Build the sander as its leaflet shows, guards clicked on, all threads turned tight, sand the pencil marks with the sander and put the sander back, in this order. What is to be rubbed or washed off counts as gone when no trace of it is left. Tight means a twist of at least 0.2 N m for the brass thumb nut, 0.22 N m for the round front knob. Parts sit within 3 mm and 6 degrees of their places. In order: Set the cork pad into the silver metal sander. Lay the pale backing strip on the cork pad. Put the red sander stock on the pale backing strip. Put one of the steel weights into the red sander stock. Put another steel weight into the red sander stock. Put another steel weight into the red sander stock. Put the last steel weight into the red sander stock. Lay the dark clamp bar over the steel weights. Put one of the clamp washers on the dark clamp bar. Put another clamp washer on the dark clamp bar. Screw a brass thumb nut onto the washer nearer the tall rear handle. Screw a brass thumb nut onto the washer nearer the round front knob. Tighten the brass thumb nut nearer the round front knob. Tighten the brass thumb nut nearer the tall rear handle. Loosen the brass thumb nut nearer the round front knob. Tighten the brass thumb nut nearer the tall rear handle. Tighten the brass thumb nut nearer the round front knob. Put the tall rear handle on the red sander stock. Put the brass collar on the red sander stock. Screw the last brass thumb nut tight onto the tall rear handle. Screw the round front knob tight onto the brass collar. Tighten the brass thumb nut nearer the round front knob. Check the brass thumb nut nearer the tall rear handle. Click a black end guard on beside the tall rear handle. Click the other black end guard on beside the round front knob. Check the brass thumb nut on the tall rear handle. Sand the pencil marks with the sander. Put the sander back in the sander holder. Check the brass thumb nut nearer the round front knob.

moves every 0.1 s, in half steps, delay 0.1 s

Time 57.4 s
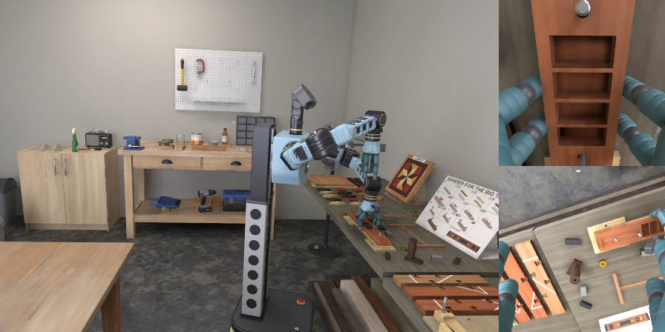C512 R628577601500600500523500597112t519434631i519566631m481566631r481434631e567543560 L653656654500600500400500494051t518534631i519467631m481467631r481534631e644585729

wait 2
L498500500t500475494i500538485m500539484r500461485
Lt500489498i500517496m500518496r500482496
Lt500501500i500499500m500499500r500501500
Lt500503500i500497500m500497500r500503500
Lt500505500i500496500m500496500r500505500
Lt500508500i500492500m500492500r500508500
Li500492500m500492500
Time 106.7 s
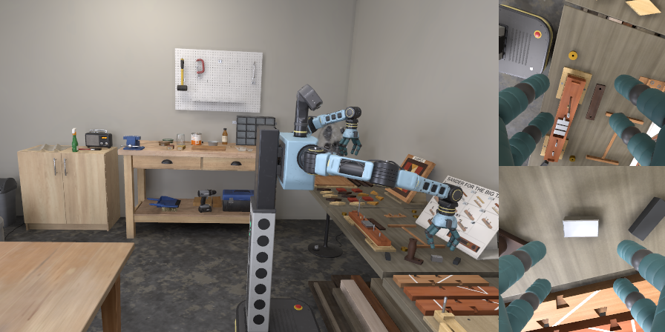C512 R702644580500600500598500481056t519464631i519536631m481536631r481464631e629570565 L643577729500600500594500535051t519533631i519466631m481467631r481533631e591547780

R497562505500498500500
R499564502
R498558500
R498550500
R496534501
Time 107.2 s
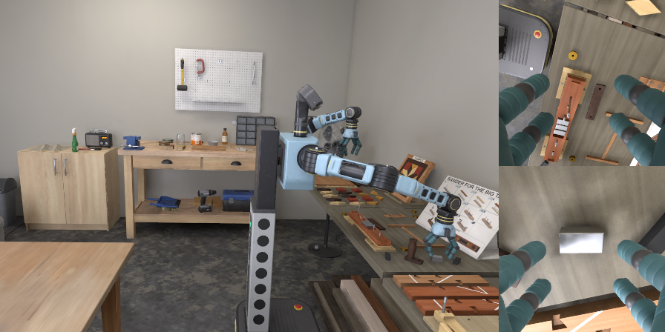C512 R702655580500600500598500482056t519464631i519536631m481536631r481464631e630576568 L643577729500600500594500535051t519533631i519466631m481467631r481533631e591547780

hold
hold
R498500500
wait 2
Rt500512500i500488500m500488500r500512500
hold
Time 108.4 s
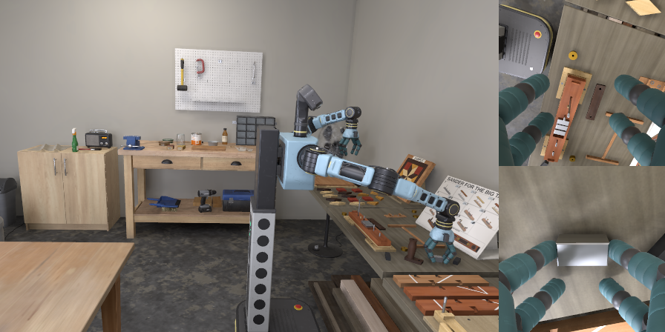C512 R702659580500600500598500482036t519474631i519527632m481522631r481479630e630578569 L643577729500600500594500535051t519533631i519466631m481467631r481533631e591547780

Ri500476491m500483493r500517493
Rt500518494i500473490m500486494r500514494
Rt500518495m500494498r500506498
hold
hold
R498490500
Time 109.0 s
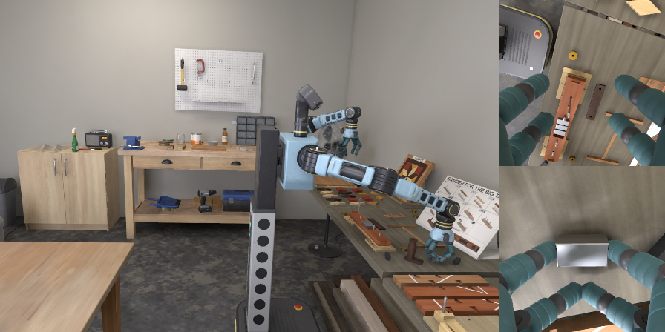C512 R702659580500600500598500482034t519475630i519525631m481506625r481494625e630578569 L643577729500600500594500535051t519533631i519466631m481467631r481533631e591547780

R498480500
R498466499
R495458503
R488458526500494500500e500474492
R481462558500488500500e499468496
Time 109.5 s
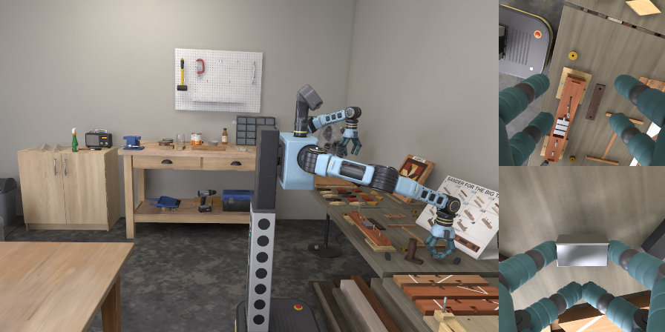C512 R702653581500600500598500482034t519476631i519526631m481506625r481494625e629574567 L643577728500600500594500535051t519533631i519466631m481467631r481533631e591547780

R470464596502480500500
R461460625502474500500
R454456645502468501500
R450454657500466502500
R449454661500466502500
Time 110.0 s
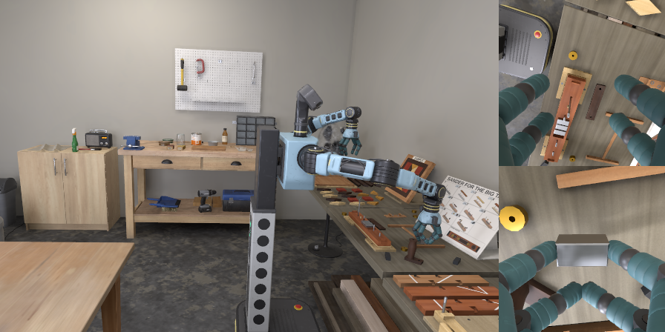C512 R695646604501600500600499500034t519476631i519526631m481506625r481494625e631568568 L643577729500600500594500535051t519533631i519466631m481467631r481533631e591547780

R450454663500466500500
R450454665502466500500
R450452663502464500500e529476575
R452456654502466501500
R454458639500470502500
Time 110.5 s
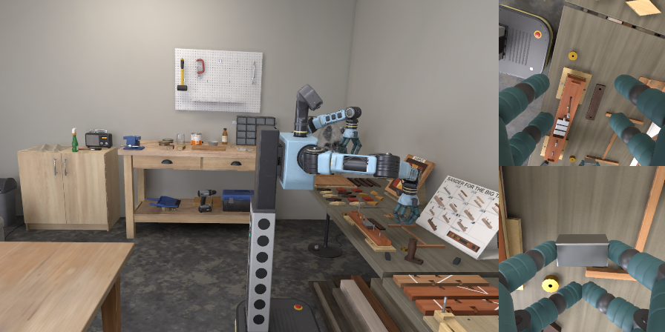C512 R686637637501600500597499523034t519476631i519526631m481506625r481494625e636564580 L643577729500600500594500535051t519533631i519466631m481467631r481533631e591547780

R464466612500476500500
R473474583502482500500
R483486547502488500500
R489492521
hold
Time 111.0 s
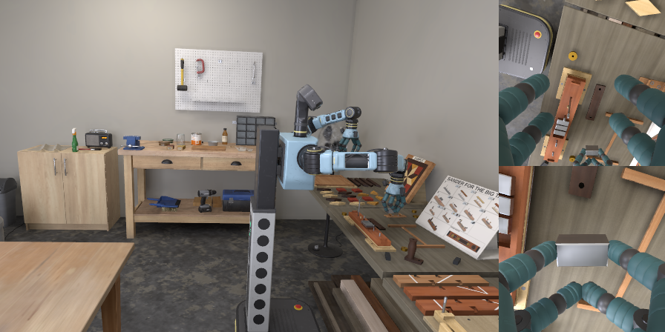C512 R681633653500600500594500535034t519476631i519526631m481506625r481494625e638562590 L643577729500600500594500535051t519533631i519466631m481467631r481533631e591547779

hold
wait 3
R499498496
hold
hold
hold
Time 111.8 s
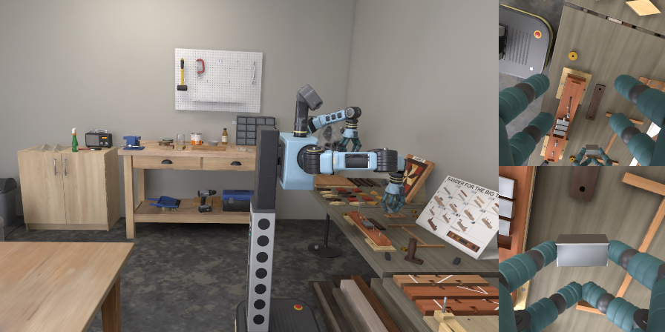C512 R681633653500600501594499535034t519476631i519526631m481506625r481494625e638562590 L643577729500600500594500535051t519533631i519466631m481467631r481533631e591547780

B500500499
B500503490
B499507474
B498512456
B498515443
B499517436
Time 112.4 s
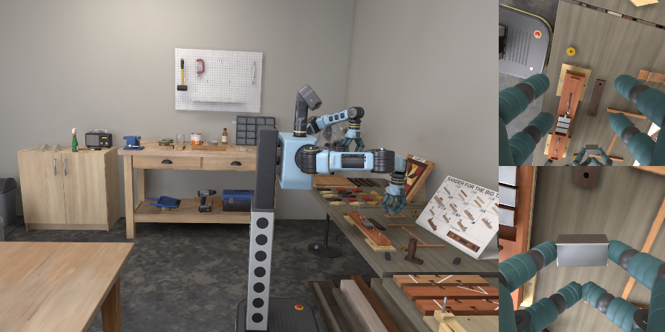C512 R679633645500600501596499527034t519476631i519526631m481506625r481494625e629562585 L648577723500600500596500527051t519533631i519466631m481467631r481533631e604547778

B499517436
B498516443
B498512455
B499508472
hold
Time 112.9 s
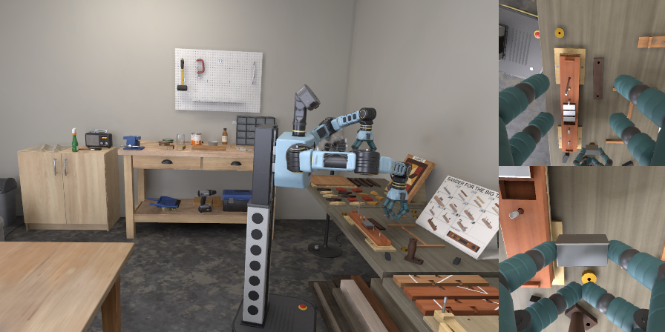C512 R673633627501600501600499507034t519476631i519526631m481506625r481494625e613562579 L658577711500600500600500507051t519533631i519466631m481467631r481533631e624547774

hold
hold
hold
hold
R471510515
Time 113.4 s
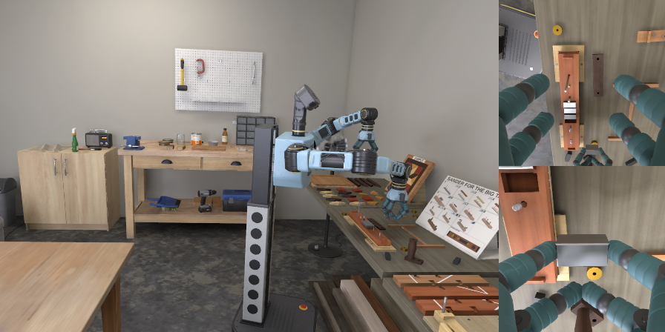C512 R672633627500600501600499506034t519476631i519526631m481506625r481494625e613562579 L659577710500600500600500506051t519533631i519466631m481467631r481533631e624547774

R444524532
R412540551
R397550560
R410554551
R435554537
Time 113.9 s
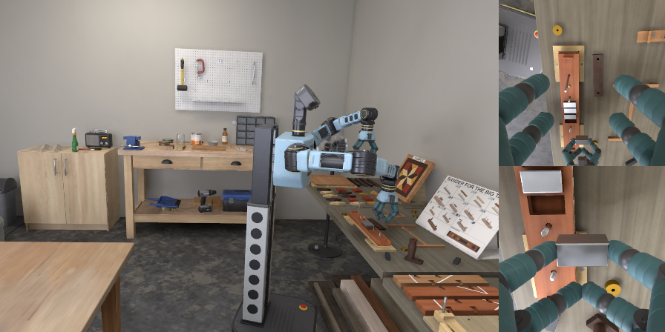C512 R660639635501600500600499506034t519476631i519526631m481506625r481494625e613564577 L658577710500600500600500506051t519533631i519466631m481467631r481533631e624547774

R464538519
R483522508
hold
hold
hold
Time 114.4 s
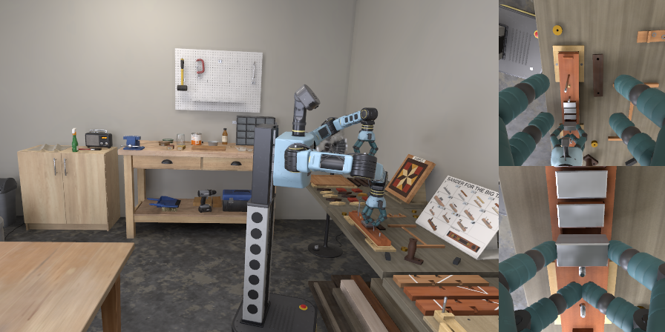C512 R654645638501600500600499506034t519476631i519526631m481506625r481494625e613566578 L659577710500600500600500506051t519533631i519466631m481467631r481533631e624547774

hold
R498508499
R498516499
hold
R498508499
hold
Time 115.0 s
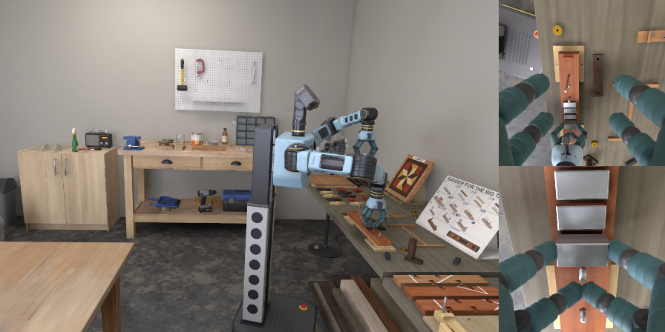C512 R654647638500600501600499506034t519476631i519526631m481506625r481494625e613567578 L659577710500600500600500506051t519533631i519466631m481467631r481533631e624547774

hold
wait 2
R498502500498498500500
R498506500
R498510500
R498512499
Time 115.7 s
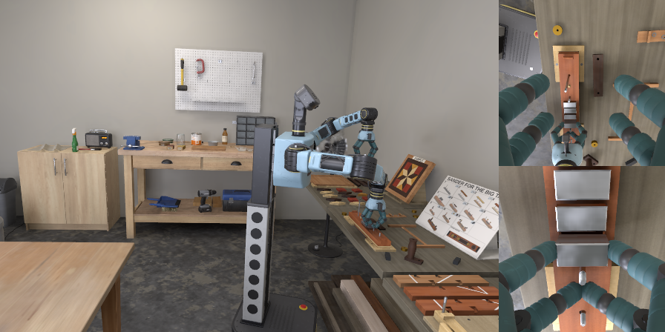C512 R654648638500600500600500507034t519476631i519526631m481506625r481494625e613568579 L659577710500600500600500506051t519533631i519466631m481467631r481533631e624547774

R498512499
R498510499
R498510499
R498510499
R498498499
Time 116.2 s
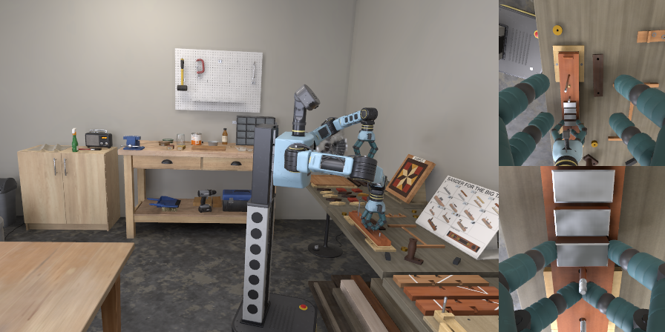C512 R654651638500600500600500507034t519476631i519525631m481506625r481494625e614569579 L659577710500600500600500506051t519533631i519466631m481467631r481533631e624547774

hold
hold
hold
hold
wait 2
R498502499
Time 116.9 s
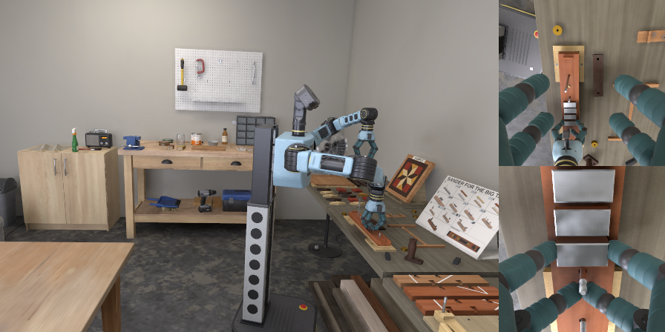C512 R654651638500600500600500507034t519476631i519525631m481506625r481494625e614569579 L659577710500600500600500506051t519533631i519466631m481467631r481533631e624547774

R500506498502502500500
hold
R498498499500500500500
hold
hold
hold
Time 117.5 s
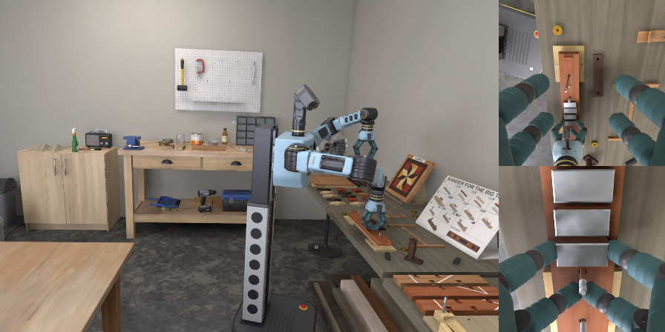C512 R654651638500600500600500507034t519476631i519525631m481506625r481494625e613569579 L659577710500600500600500506051t519533631i519466631m481467631r481533631e624547774

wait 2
Rt500512497i500481494m500496499r500504499
Rt500504500i500494499m500499500r500501500
Rt500499500i500501500m500501500r500499500
Rt500497500i500504500m500503500r500497500
Rt500495500i500505500m500507501r500493501
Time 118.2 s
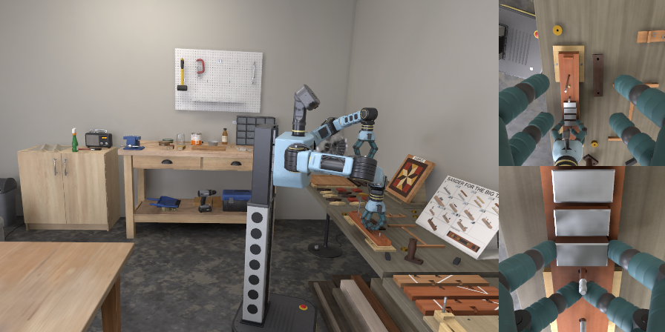C512 R654651638500600500600500507037t519474631i519527631m481507626r481493626e614569579 L659577710500600500600500506051t519533631i519466631m481467631r481533631e624547774

Rt500490500i500510500m500519504r500481504
Rt500493500i500506500m500520505r500480505
Rt500497500i500502500m500518504r500482504
Rt500501500m500511502r500489502
Rm500507501r500493501
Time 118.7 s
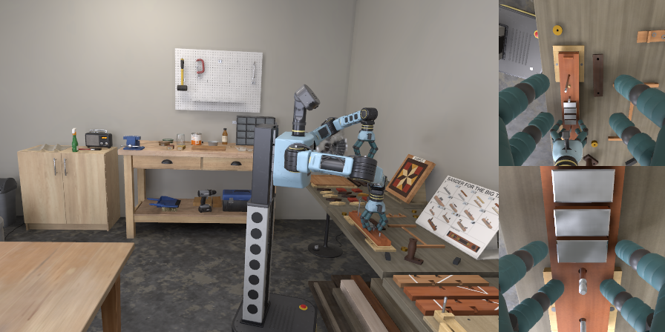C512 R654651638500600500600500507052t519466631i519534631m481528631r481472630e614569579 L659577710500600500600500506051t519533631i519466631m481467631r481533631e624547774

hold
hold
Lm500499500r500501500
Lt500505501i500495501m500494501r500506501
Lt500516503i500484502m500483503r500517503
Lt500526501i500473501m500473501r500527501
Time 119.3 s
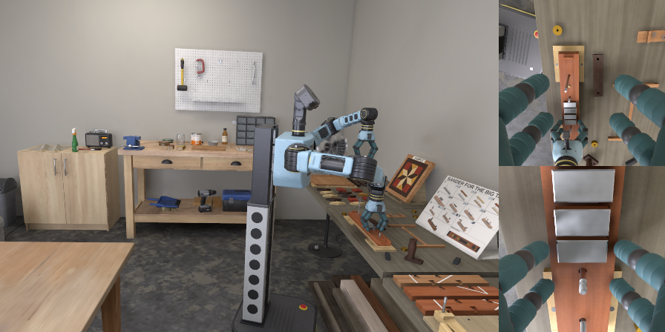C512 R654651638500600500600500507050t519467631i519533631m481533631r481467631e614569579 L659577710500600500600500506055t519536631i519465632m481465631r481535631e624547774

Lt500526499i500472499m500472499r500528499
Lt500518498
Lt500509498r500511498
hold
hold
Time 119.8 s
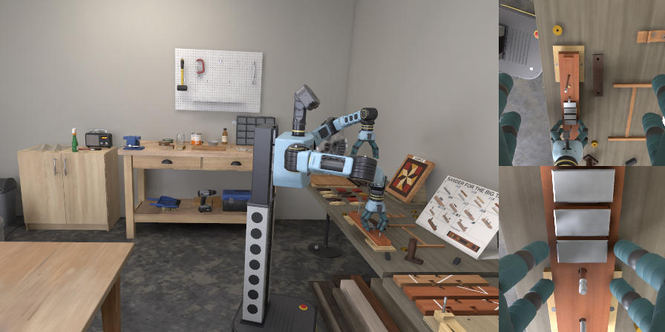C512 R654651638500600500600500507050t519467631i519533631m481533631r481467631e614569579 L659577710500600500600500506111t519566631i519435632m481435631r481565631e624547774

R498492499 L506524482t500493500i500506500m500506500r500493500
R498482499 L514552466500498500500t500488500i500511500m500511500r500488500
R498468499 L527588442t500488500m500511500
R497458495 L536616427500496500500t500489499i500510499m500510499r500489499
R490452476 L542636420t500488499i500510499m500510499r500489499e555524447
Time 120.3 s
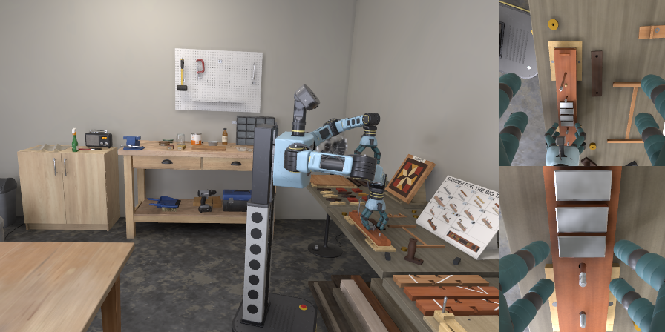C512 R654647638501600500600499507050t519467631i519533631m481533631r481467631e613567578 L662589703500600500600500507090t519552631i519445632m481446632r481554631e629549770

R482448451 L543648417500496498500t500488493i500510499m500511498r500489497e557526439
R472436418 L544654421500496498500t500486487i500511494m500512492r500488490e556532435
R463424394 L543658425500494498500t500486485i500512488m500514486r500484485e555544431
R456412379 L539662435t500495492i500515484m500514485r500494491e551552430
R452402374 L536666444497496497500t500495495i500505492m500505492r500495493e543560434
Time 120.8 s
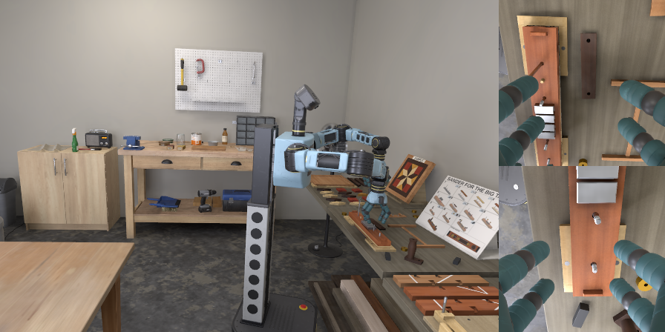C512 R649634623501600500600499507050t519467631i519533631m481533631r481467631e603560564 L672619688499600501599501510053t519532617i519463622m481465620r481535620e640556756

R451392376 L527664458497496497500i500505494m500505494r500495495e534566444
R449382385 L518654473t500498499i500499500m500499500r500499499e525562453
R449372395 L509626487t499495498i500507498m500507498r500493498
R448364406 L503594495t500498499i500502499m500503499r500498499
R449356418 L500558500t500496498i500508497m500508497r500492497
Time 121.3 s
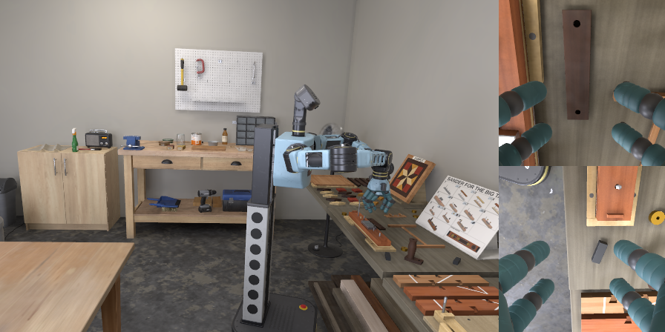C512 R640611600502600501600498507050t519467631i519533631m481533631r481467631e581553549 L676647682499600501599501512042t519528614i519469617m481471616r481530616e645567747

R449352428 Lt500502500i500500497m500499499r500500498
R453356442e448468490
R458364455
R466390471 Lm500498500
R475418482
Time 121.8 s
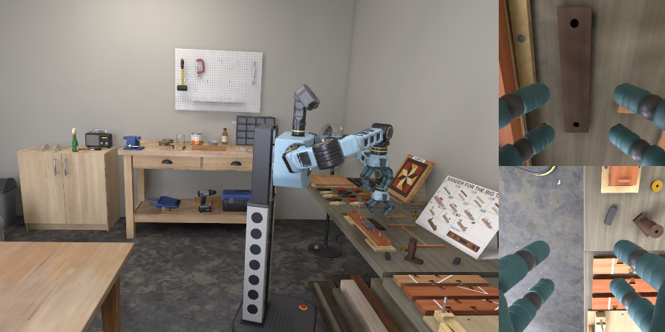C512 R631584589501600501600499507050t519467631i519533631m481533631r481467631e570548546 L676650682500600500599500512044t519530614i519470614m481470614r481530614e645568747

R484450492
hold
hold
hold
hold
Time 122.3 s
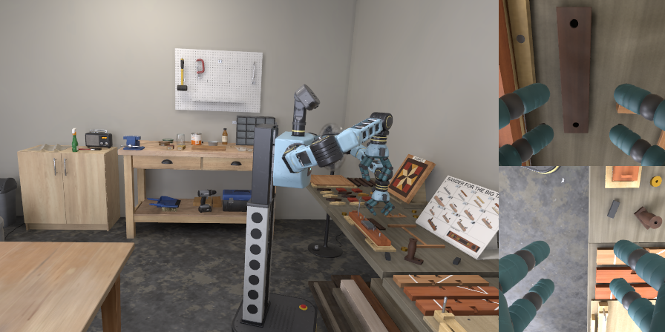C512 R629577588500600500600500507050t519467631i519533631m481533631r481467631e569547547 L676650682500600500599500512044t519530614i519470614m481470614r481530614e645568747

hold
hold
hold
R499500504
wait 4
L498480500
L498464500
